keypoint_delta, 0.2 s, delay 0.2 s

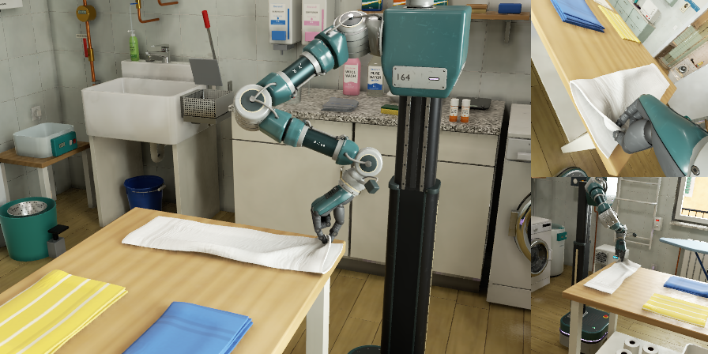R 147 674 1383, 1 100 0, -99 1 -12, 0, tips 13 40 122, 17 53 124, 7 45 63, -10 43 56, -22 42 51. Camera 1566, -1 34 94, 100 1 0

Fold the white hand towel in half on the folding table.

R502501500501500500501500500t507532483i507469482m500500500r500500500l500500500
